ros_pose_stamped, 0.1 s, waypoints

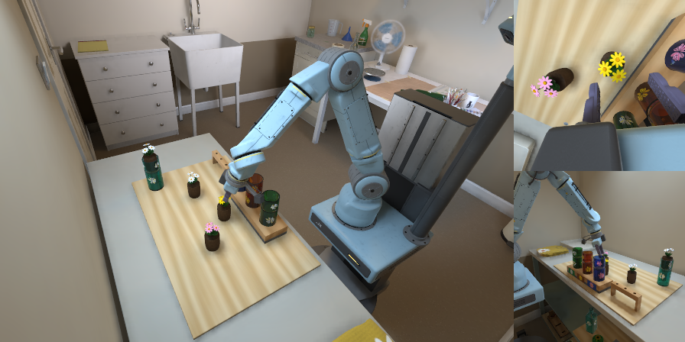R 510 -174 138, 22 -25 -94, -75 -66 -1, 64. Base. Camera 790 405 762, -44 -65 -62, -85 52 6
pose: {position: {x: 0.5100, y: -0.1742, z: 0.1380}, orientation: {x: 0.898, y: -0.406, z: 0.155, w: 0.067}}
gripper: {position: 0.0635}
base: {forward: 0.0000, left: 0.0000, turn_left: 0.000}

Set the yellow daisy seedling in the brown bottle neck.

pose: {position: {x: 0.5221, y: -0.1843, z: 0.0933}, orientation: {x: 0.898, y: -0.406, z: 0.154, w: 0.067}}
base: {forward: 0.0000, left: -0.0006, turn_left: 0.000}
